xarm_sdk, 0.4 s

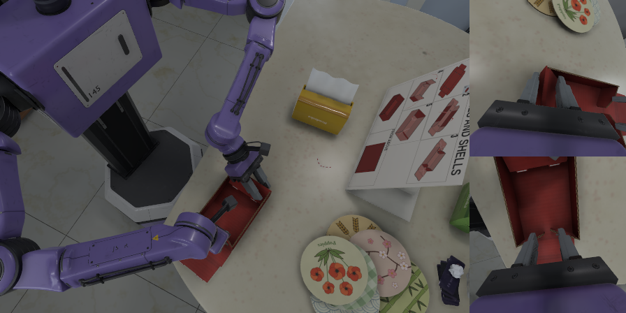R 527 -133 54, 0 27 -96, 100 3 1, 42. L 561 32 38, 71 -14 -69, -1 -98 19, 35. Base. Camera 642 -220 814, -23 34 -91, 82 57 1
right.set_servo_cartesian([527.0, -132.8, 54.4, 179.4, -15.6, 91.9])
right.set_gripper_position(379)
left.set_servo_cartesian([561.2, 32.0, 37.8, 164.8, -44.1, 10.4])
left.set_gripper_position(320)
base.move(0.0, 0.0, 0.0)

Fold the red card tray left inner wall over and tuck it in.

right.set_servo_cartesian([526.3, -134.8, 58.0, 180.2, -15.1, 91.7])
right.set_gripper_position(478)
left.set_servo_cartesian([564.6, 30.0, 26.4, 187.4, -45.2, -5.4])
left.set_gripper_position(256)
